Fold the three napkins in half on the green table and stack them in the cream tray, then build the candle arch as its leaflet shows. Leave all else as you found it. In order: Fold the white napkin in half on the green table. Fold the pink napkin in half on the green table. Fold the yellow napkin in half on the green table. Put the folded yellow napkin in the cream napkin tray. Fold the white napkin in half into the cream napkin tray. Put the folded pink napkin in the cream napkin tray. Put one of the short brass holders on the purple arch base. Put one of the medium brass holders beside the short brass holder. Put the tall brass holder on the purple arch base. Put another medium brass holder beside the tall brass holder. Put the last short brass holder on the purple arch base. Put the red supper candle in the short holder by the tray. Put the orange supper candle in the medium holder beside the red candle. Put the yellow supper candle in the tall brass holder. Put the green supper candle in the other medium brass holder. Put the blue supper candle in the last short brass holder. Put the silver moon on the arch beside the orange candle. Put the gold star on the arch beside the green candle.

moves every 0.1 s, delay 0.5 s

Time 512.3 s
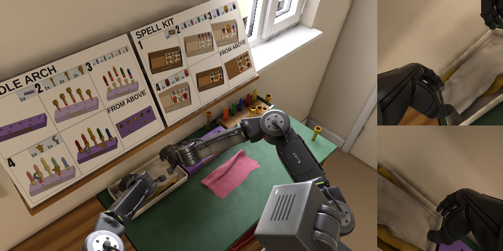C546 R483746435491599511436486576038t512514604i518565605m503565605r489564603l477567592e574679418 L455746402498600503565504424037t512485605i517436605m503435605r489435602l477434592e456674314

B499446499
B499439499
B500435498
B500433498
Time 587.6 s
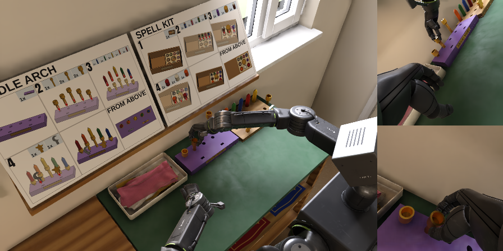C546 R511752469478596485442499581025t512519605i520558606m505557605r492536547l482535543e611709456 L509757401496599516523517404038t513486605i518436605m503436605r490435602l477433592e495692303

Rt500497500i500504500m500504500
Rl500500501
Rr500500502l500500501
Rl500500501
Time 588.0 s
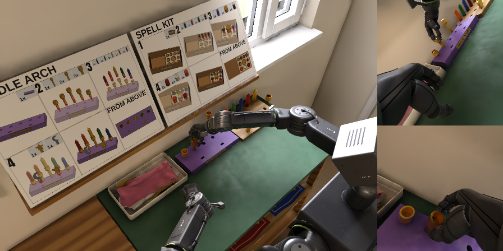C546 R511752468478596485442499581031t512517605i520561606m505561606r492535549l482534545e611709456 L509757401496599516523517404038t513486605i518436605m503436605r490435602l477433592e495692303

R501498500t500498500i500502500m500502500r500500502l500500501
R501496500l501499502
R501495500
hold
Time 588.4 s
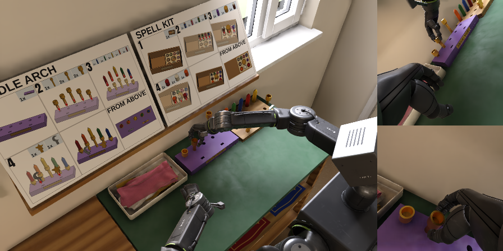C546 R511752468478596485442499581036t512515605i520564606m505564606r492534553l482534547e611709456 L509757401496599516523517404038t513486605i518436605m503436605r490435602l477433592e495692303

Rl500500501
hold
hold
hold
hold
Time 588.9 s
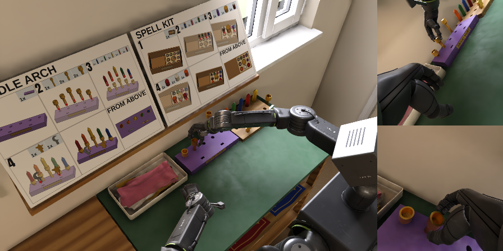C546 R511751468478596485442499581041t512513605i520566606m505567606r492534555l482533549e611709456 L509757401496599516523517404038t513486605i518436605m503436605r490435602l477433592e495692303

R502499500
R503499500
hold
hold
R502499500
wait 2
R501493500t500499500
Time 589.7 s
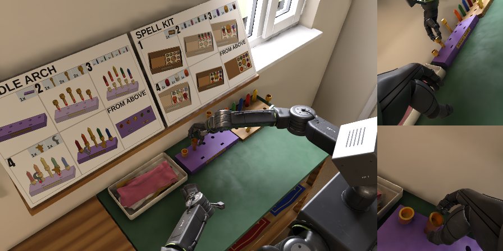C546 R511751469478596485442499581041t512512605i520567606m505567606r492534555l482533550e611709457 L509757401496599516523517404038t513486605i518436605m503436605r490435602l477433592e495692303

R500488499i500501500m500501500
R500483499
R501482500
R505486503499504502500
R509490506498507503500
R512494508497511504500
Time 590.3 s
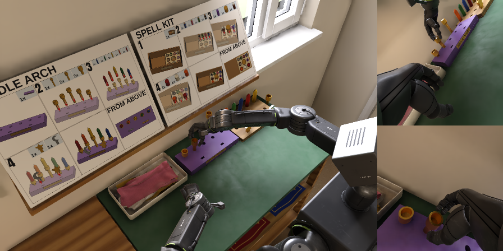C546 R512750469478596485442499581041t512512605i520567606m505567606r492534555l482533550e612709457 L509757401496599516523517404038t513486605i518436605m503436605r490435602l477433592e495692303

R513495509497512505500
R513496509497513505500
R514495510498513505500
R515495510497514505500
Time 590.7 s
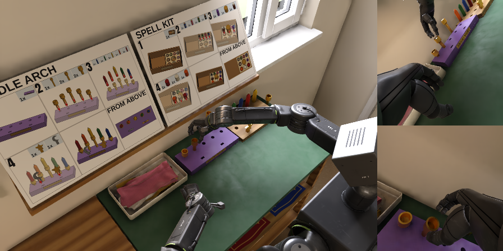C546 R511745469477596485442499582043t512512605i520567606m505567606r492534555l482533550e612706457 L509757401496599516523517404038t513486605i518436605m503436605r490435602l477433592e495692303

R515495511497514506500e511501505
R515496512498515506500e512499505
R515497513499516506500e510501504
R515498513499517505500
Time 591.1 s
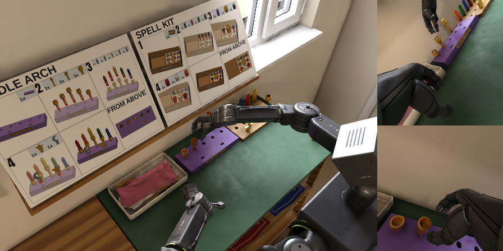C546 R515743472470594485454499589043t512512605i520567606m505568606r492534555l482533550e615707459 L509757401496599516523517404038t513486605i518436605m503436605r490435602l477433592e495692303

R515498514499517505500
R515498515500518505500e506499502
R516499516500518506500e505494503
R516499516500518506500e506488504
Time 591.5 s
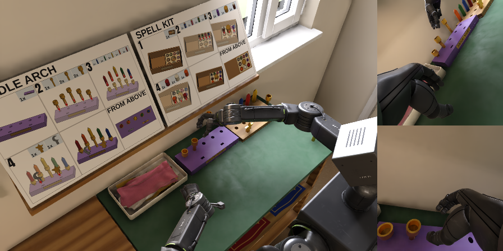C546 R520742476461591489471500596043t512512605i520567606m505568606r492534555l482533550e620708461 L509757401496599516523517404038t513486605i518436605m503436605r490435602l477433592e495692303

R516499516500518506500e505486504
R515498515500518505500e503484503
R515498515500518505500e501486502
R514498515500518505500e497488500
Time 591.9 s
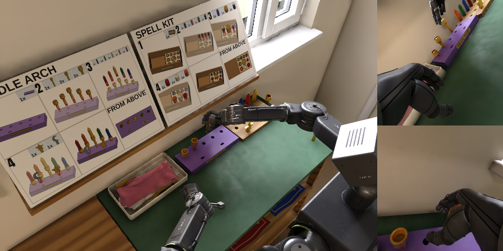C546 R523741480455589495488499599043t512512605i520567606m505568606r492534555l482533550e623708462 L509757401496599516523517404038t513486605i518436605m503436605r490435602l477433592e495692303

R512499515500518504500e495488499
R509500516501517504500e493486498
R506501516501516503500e488486497
R503500516502515503500e485487494
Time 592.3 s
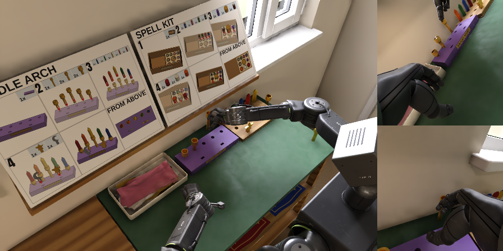C546 R529741487449585507512499599043t512512605i520567606m505568606r492534555l482533550e625703463 L509757401496599516523517404038t513486605i518436605m503436605r490435602l477433592e495693303

R502500515502515503500e483489494
R501500515502515503500e482489492
R501501514501514503500
R501500514501513502500e481490491
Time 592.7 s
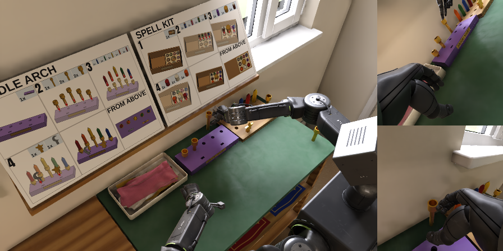C546 R532741492446583518532500595043t512512605i520567606m505568606r492534555l482533550e623698463 L509757401496599516523517404038t513486605i518436605m503436605r490435602l477433592e495692303

R501501513501512502500e482491491
R501500509501509501500e485491492
R501499505
hold
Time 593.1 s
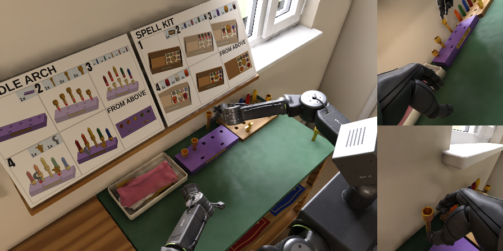C546 R532741497447581527546500589043t512512605i520567606m505568606r492534555l482533550e619695462 L509757401496599516523517404038t513486605i518436605m503436605r490435602l477433592e495692303

hold
hold
R500502501
R498504502i500499500m500499500e494500496
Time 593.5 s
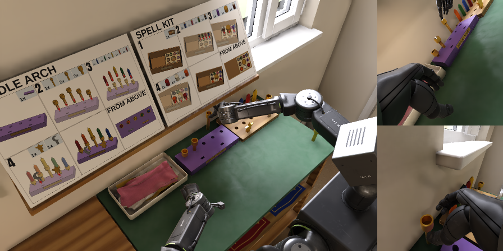C546 R532742502450579536558500581043t512512605i520567606m505568606r492534555l482533550e614692459 L509757401496599516523517404038t513486605i518436605m503436605r490435602l477433592e495692303

R497506503
R496506503t501501500
R497506503
R497507503m500499500
R497507503
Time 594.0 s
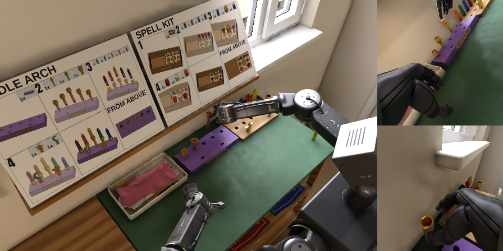C546 R532742503451579536559500581043t512512605i520567606m505568606r492534555l482533550e613692458 L509757401496599516523517404038t513486605i518436605m503436605r490435602l477433592e495692303

R496507504501500501500t500501500i500499500
R496507504
R497506503
R499504502
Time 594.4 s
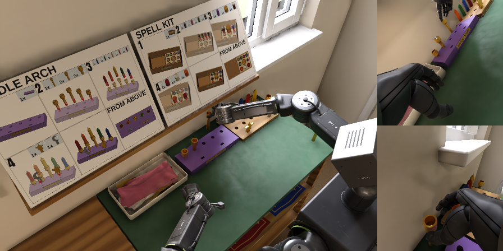C546 R530744504451579536559500581042t513512605i520567606m505567606r492534555l482533550e610693457 L509757401496599516523517404038t513486605i518436605m503436605r490435602l477433592e495693303

hold
R501500500
hold
hold
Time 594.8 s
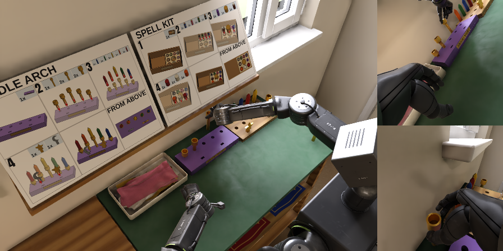C546 R529747505450579536559500581040t513513605i520566606m505566606r492534555l482533550e609695456 L509757401496599516523517404038t513486605i518436605m503436605r490435602l477433592e495693303

Rt500502500i500498500m500498500
Rt500507499i500496499m500496499r500500499l500500499
Rt500501500i500499500m500499500r500499500l501500500
Rt500506499i500496499m500496499r500500499l500500499
Rt500501500i500498500m500498500r500500501l500500501
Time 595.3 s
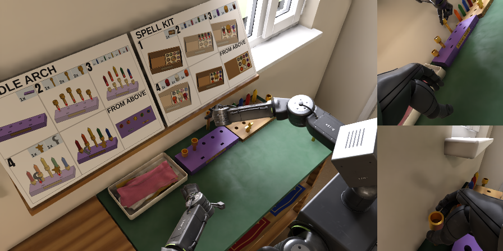C546 R528748506450578537559500581040t513513605i520566606m505566606r492534555l482533550e608696456 L509757401496599516523517404038t513486605i518436605m503436605r490435602l477433592e495693303

Rt500503500l500501500
Rt500507499i500497500m500496499r500500499l500501499
Rt500499500i500500501m500500501r499500500l501500500
Rt500499500i500500501m500500501l500500501
Rt500504500i500498500m500498500r500500499l500499500
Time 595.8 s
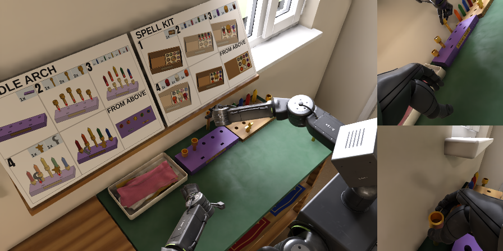C546 R528748506450578537559500581031t513518604i520562605m505562605r492534555l482533549e608696456 L509757401496599516523517404038t513486605i518436605m503436605r490435602l477433592e495693303

Rt500499501i500499500m500499500r501500500l500500501
hold
Rt500502499i500497499m500498499r500500501l501500500
Rt500508498i500494499m500495499r499500499l500500498
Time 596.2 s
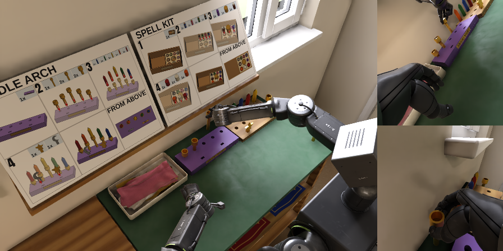C546 R528748506450578537559500581028t513520604i520561606m505561606r491534555l482533550e608696456 L509757401496599516523517404038t513486605i518436605m503436605r490435602l477433592e495693303

Rt501513497i499492498m500493498r500500497l500500498
Rt501514497m500493498l500500498
Ri499493499r500500498l501500498
Rt501514496i499493498r500500498
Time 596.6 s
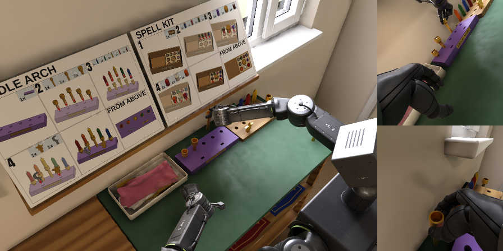C546 R528748506450578537559500581026t513520605i520559606m505559605r492534555l482533550e608696456 L509757401496599516523517404038t513486605i518436605m503436605r490435602l477433592e495693303

Rt501509498i500495499m500495499r500500498l501500498
Rr500500498l500500498
Rr500500498l500500498
Rr500500498l500500498
hold
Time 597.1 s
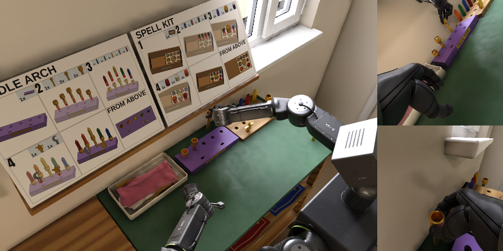C546 R528748506450578537559500581022t513522604i520557605m505558605r492534552l483533547e608696456 L509757401496599516523517404038t513486605i518436605m503436605r490435602l477433592e495693303

hold
R502495499i499495499r499501499l500501499
R503491499
R503488498
R503487498
R503485496500497500500m499495498r500501499l500501499
R504483494499494500500t502511497i499494498m499494497
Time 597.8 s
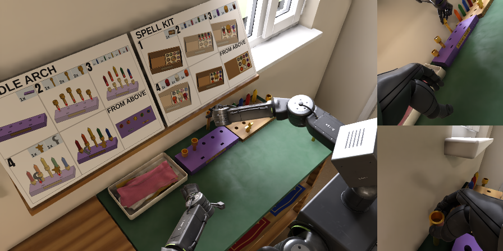C546 R528748506450579537559500581022t513522604i520557605m506558605r492534549l482533544e608696456 L509757401496599516523517404038t513486605i518436605m503436605r490435602l477433592e495693303

R504482493499491500500t502513496i499493498m500493497r500501499
R504483492499490500500t502514496r500501499
R504487491500490500500e512487506
R503490490500489500500t501514496e513490506
